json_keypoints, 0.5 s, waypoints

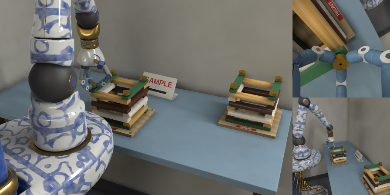R 344 172 947, 0 0 -100, -59 81 0, 19, tips 0 -18 132, 15 8 132, -14 8 132. Base. Camera -395 -641 1463, 70 55 -46, 61 -79 0
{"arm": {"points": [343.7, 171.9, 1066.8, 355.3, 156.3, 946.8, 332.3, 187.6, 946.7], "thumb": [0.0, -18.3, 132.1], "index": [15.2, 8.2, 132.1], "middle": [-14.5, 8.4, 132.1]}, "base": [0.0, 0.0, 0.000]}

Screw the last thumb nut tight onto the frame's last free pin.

{"arm": {"points": [343.8, 171.6, 1067.5, 337.0, 161.1, 947.6, 349.8, 181.3, 947.5], "thumb": [0.0, -12.7, 129.1], "index": [6.5, 3.3, 126.3], "middle": [-6.5, 3.4, 126.2]}, "base": [-0.1, -0.2, 0.000]}
